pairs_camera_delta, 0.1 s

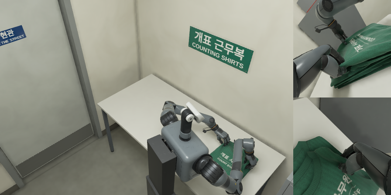R 748 495 1823, -24 56 79, 67 68 -28, 3, tips 17 40 122, 25 58 124, 6 59 125, -13 55 122. L 623 376 1960, 31 86 41, -66 -11 74, 5, tips 17 -35 123, 24 -56 125, 6 -57 124, -13 -55 121. Base. Camera 1668, -4 -75 -65

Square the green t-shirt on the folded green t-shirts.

R: position x=+0 y=+0 z=+0 grip=-3 thumb thumb_x=+3 thumb_y=+24 thumb_z=-11 index index_x=-1 index_y=-16 index_z=-6 middle middle_x=+0 middle_y=-8 middle_z=-4 ring ring_x=+0 ring_y=-2 ring_z=-1 | L: position x=-3 y=-2 z=+0 rotation rx=+0.7 ry=-0.6 rz=+0.6 grip=+9 thumb thumb_x=+0 thumb_y=+1 thumb_z=+0 index index_x=+1 index_y=-7 index_z=-1 middle middle_x=+0 middle_y=-7 middle_z=+0 ring ring_x=-1 ring_y=-5 ring_z=+0 | base forward=+0 left=+0 turn_left=+0.0
